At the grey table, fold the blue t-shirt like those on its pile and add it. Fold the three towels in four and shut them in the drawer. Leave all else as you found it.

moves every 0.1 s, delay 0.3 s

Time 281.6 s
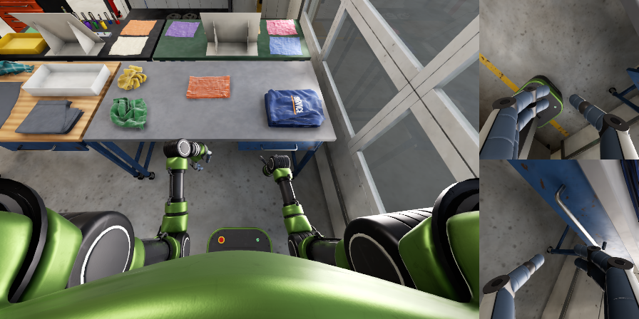C562 R548719364525570567556433549045t500468645i512531647m488531646e555654250 L453688347500600500573500568030t500524645i512477647m488477647e445654251 E500562

R512504508511482488500 L487483495499507500500
R512504509511482487500 L487482495499507500500
R513504508511483488500 L487482496500507500500
R513504508511483488500 L488483495500507500500
R513504508510483488500 L488483495500507501500
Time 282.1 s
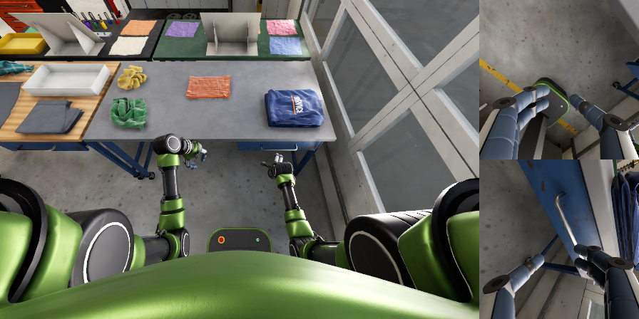C562 R553720368516554582530418549045t500468645i512531647m488531646e555654247 L447681345500600500580500560030t500524645i512477647m488477647e444654254 E500562

R511503507509485490500 L490485496500506501500
R508502505507489492500 L491488497500505500500
R505501503504494495500 L495493498
hold
R501499500501499499500
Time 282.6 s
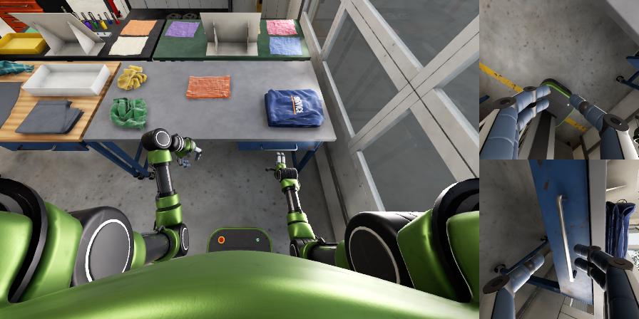C562 R558722372502540592504408540045t500468645i512531647m488531646e555654247 L442674344500600500586500552030t500524645i512477647m488477647e443654258 E500562

hold
hold
hold
R501501503501500500500t500505500i500495500m500495500
R502502507503500500500
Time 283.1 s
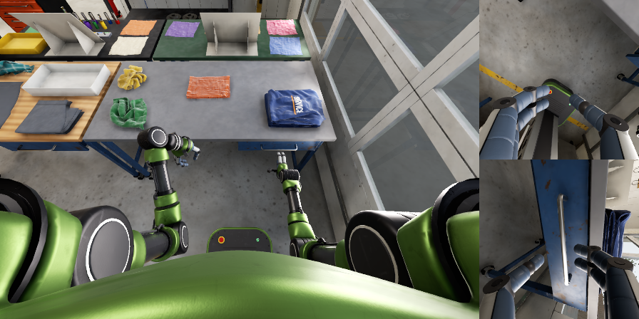C562 R559722373500537593500407537045t500468645i512531647m488531646e555654247 L441673343500600500587500550030t500524645i512477647m488477647e443654258 E500562

R503503513505500500500t500505500i500495500
R504504518506500501500t500502500i500498500m500499500
R505505520507500501500t500508498i500494499m500494499
R505506521507500500500t500502500i500498500m500499500
R504506521505500500500t500507498i500495499m500494499
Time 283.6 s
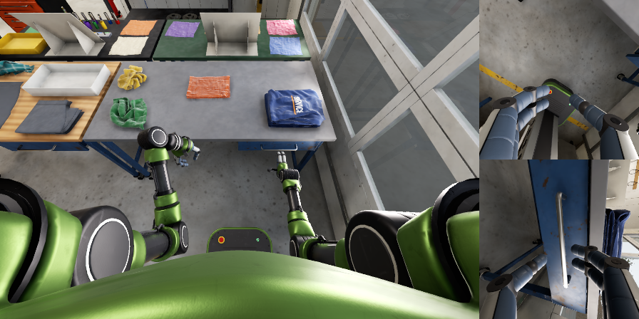C562 R560723377500533594500406533035t500473645i512526647m488526646e555654250 L441673343500600500587500550030t500524645i512477647m488477647e443654258 E500562

R502505522t500498501i500501501m500500501
R502505522502500500500
R501505522501500500500
R501504519i500501500m500501500
R501502514t500499500
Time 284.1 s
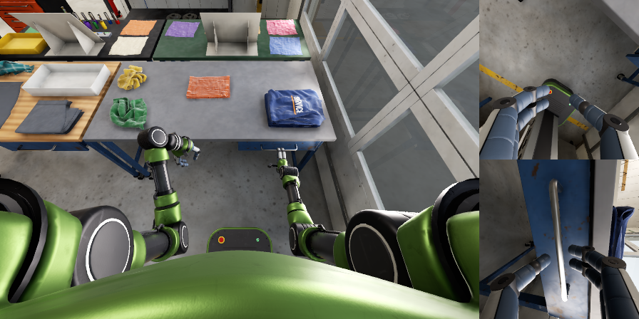C562 R561726386500526597500403526029t500477645i512523647m488523647e556653261 L441673343500600500587500550030t500524645i512477647m488477647e443654258 E500562

R500501508
R500500503
hold
hold
Rt500504500i500495500m500496500
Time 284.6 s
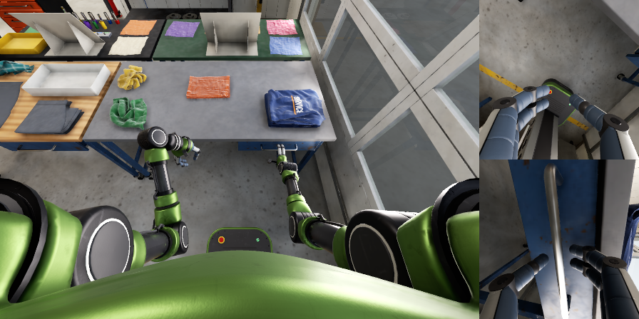C562 R561727392500526597500403526032t500475645i512524647m488524647e557652268 L441673343500600500587500550030t500524645i512477647m488477647e443654258 E500562

Rm500495500
Rt500505500i500495500m500495500
Rt500505500i500495500m500495500
Rt500505500i500495500m500495500
Rt500505500i500495500m500495500
Rt500505500i500495500m500495500
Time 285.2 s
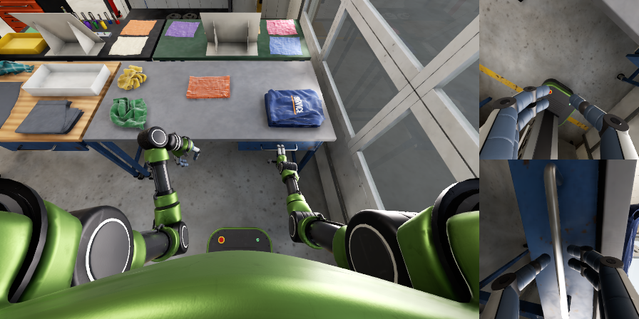C562 R561727392500526597500403526023t500479645i512519647m488519647e557652268 L441673343500600500587500550030t500524645i512477647m488477647e443654258 E500562

Rt500505500i500495500m500495500
Rt500505500i500495500m500495500
Rt500505500i500494500m500495500
Rt500505500i500494500m500495500
Rt500505500i500494500m500495500
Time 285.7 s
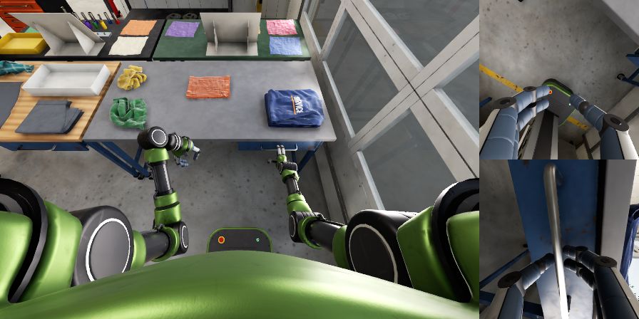C562 R561727392500526597500403526009t500487645i512512647m488513647e557652268 L441673343500600500587500550030t500524645i512477647m488477647e443654258 E500562

Rt500503500i500498500m500497500
Rt500506498i500494498m500494498
Rt500514492i500488494m500488494
Rt500522487i500482491m500482491
Rt500522486i500482490m500483491
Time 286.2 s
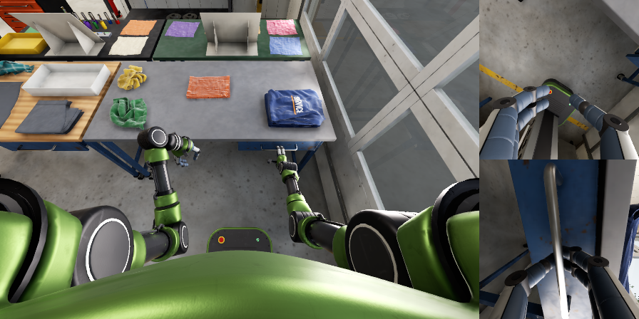C562 R561727392500526597500403526000t500493645i512506647m488506647e557652268 L441673343500600500587500550030t500524645i512477647m488477647e443654258 E500562

Rt500521488
Rt500520488
hold
hold
R500498496
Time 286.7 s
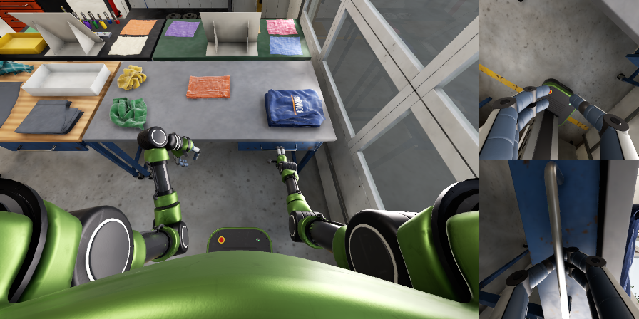C562 R561727392500526597500403526000t500497643i512501645m488502645e557652268 L441673343500600500587500550030t500524645i512477647m488477647e443654257 E500562

R500498492
R500498486
R500498479
R500498472
R500498468
R500498468
R500498471
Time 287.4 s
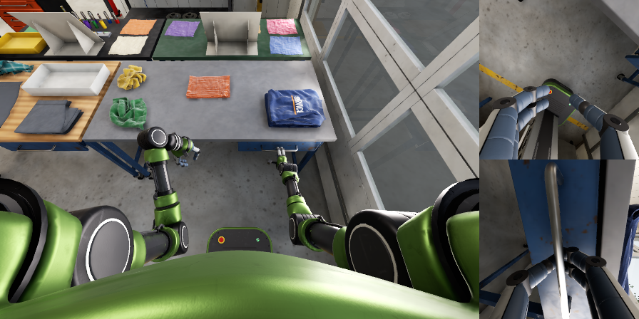C562 R561727388500526597500403526000t500497643i512501645m488502645e556653263 L441673342500600500587500550030t500524645i512477647m488477647e443654256 E500562

R500498472
R500498472
R500498471
R500498471
R500498471
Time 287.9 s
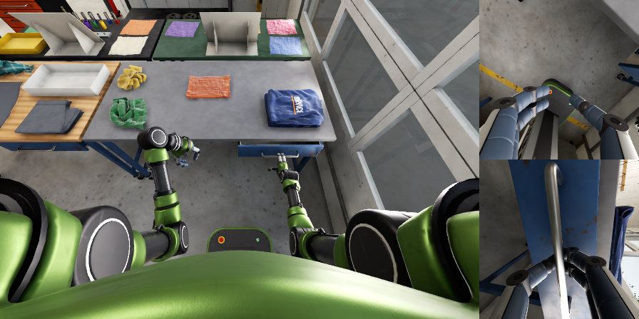C562 R561727378500526597500403526000t500497643i512501645m488502645e556654252 L441673343500600500587500550030t500524645i512477647m488477647e443654257 E500562

R500498471
R500498471
R499498471
R499498471
R499498471
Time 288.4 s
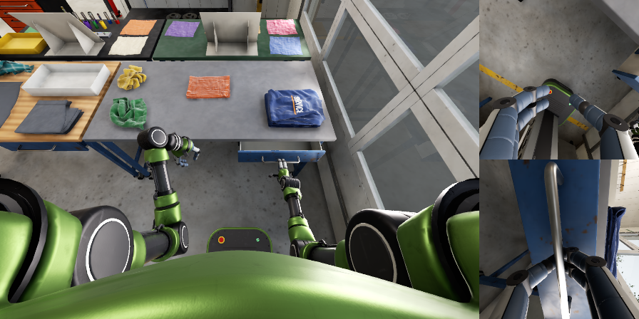C562 R561727368500526597500403526000t500497643i512501645m488502645e555654243 L441673343500600500587500550030t500524645i512477647m488477647e443654257 E500562

R500498471
R499498471
R499498471
R499498471
R499498471
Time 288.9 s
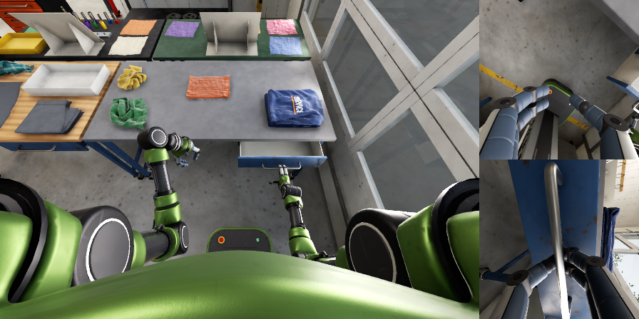C562 R561727358500526597500403526000t500497643i512501645m488501645e554653234 L441673343500600500587500550030t500524645i512477647m488477647e443654257 E500562

R499498471
R499498471
R499498471
R499498471
R499498471
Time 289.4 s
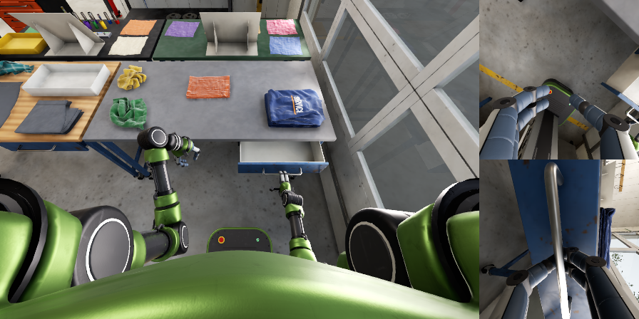C562 R561727348500526597500403526000t500497643i512501645m488501645e552651225 L441673343500600500587500550030t500524645i512477647m488477647e442654257 E500562

R499498470
R499498470
R499498472
R499498477
R499498483
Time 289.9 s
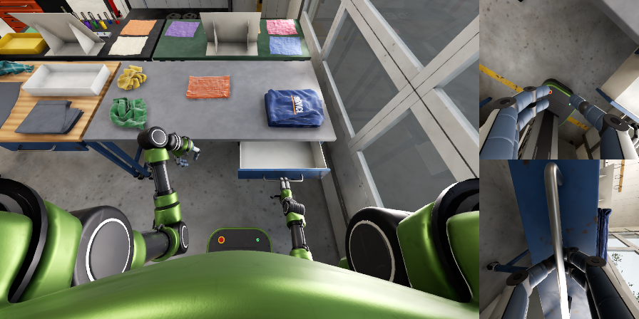C562 R561727338500526597500403526000t500497643i512501645m488501645e550649217 L441673343500600500587500550030t500524645i512477647m488477647e442654257 E500562

R499499488
hold
hold
hold
R499498495
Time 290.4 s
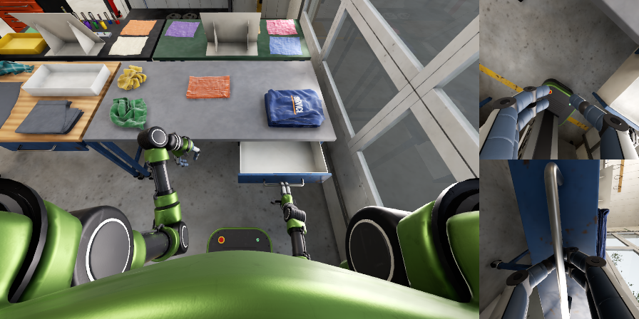C562 R561727333500526597500403526000t500497643i512501645m488501645e549647213 L441673343500600500587500550030t500524645i512477647m488477647e442654258 E500562

B499500500
B497500500
B495500500
B493500500
B492500500
B490500500
B488500500
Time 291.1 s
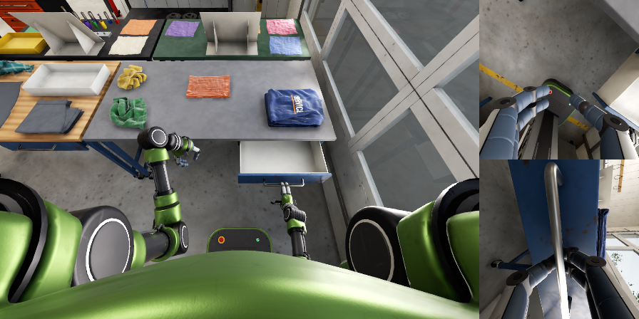C562 R561727333500526597500403526000t500497643i512501645m488501645e549647212 L441673343500600500587500550030t500524645i512477647m488477647e442654257 E500562

B487500500
B486500500
B485500500
B484500500
B484500499
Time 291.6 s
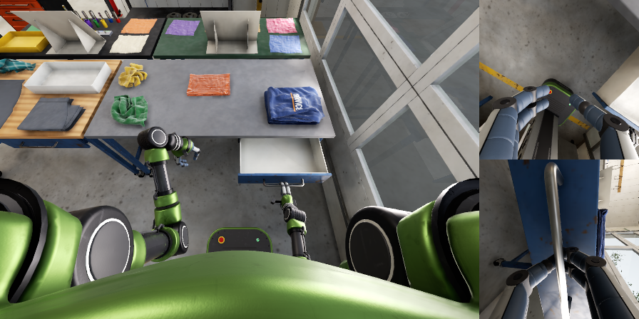C562 R561727333500526597500403526000t500497643i512501645m488501645e549647212 L441673343500600500587500550030t500524645i512477647m488477647e442654257 E500562

B484500499
B484500500
B484500500
B485500500
B485500500
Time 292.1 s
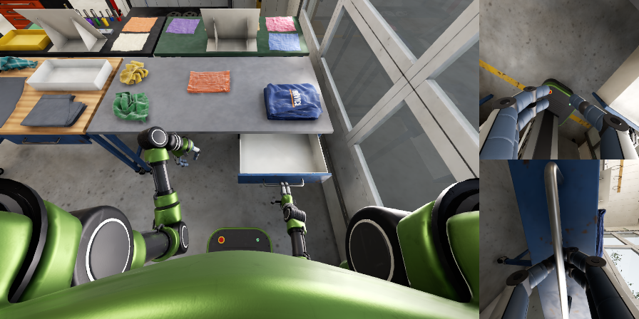C562 R561727333500526597500403526000t500497643i512501645m488501645e549647212 L441673343500600500587500550030t500524645i512477647m488477647e443654257 E500562

B486500500
B488500500
B490500500
B491500500
B492500500
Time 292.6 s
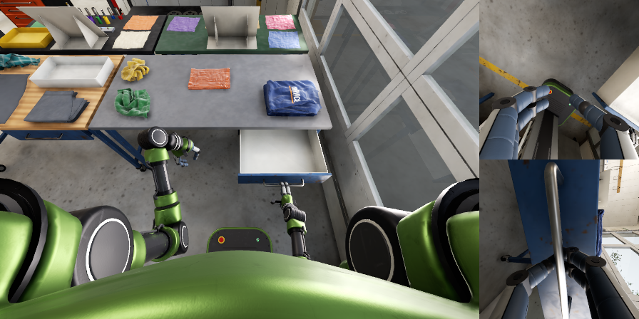C562 R561727333500526597500403526000t500497643i512501645m488501645e549647213 L441673343500600500587500550030t500524645i512477647m488477647e442654257 E500562

B494500500
B496500500
hold
hold
hold
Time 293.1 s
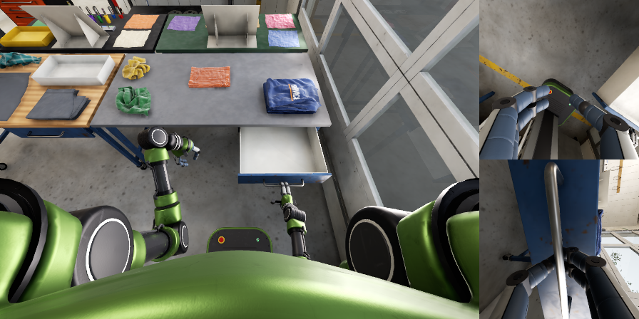C562 R561727333500526597500403526000t500497643i512501645m488501645e549647213 L441673343500600500587500550030t500524645i512477647m488477647e442654258 E500562

R500499499
hold
hold
Ri500485492
R500499499
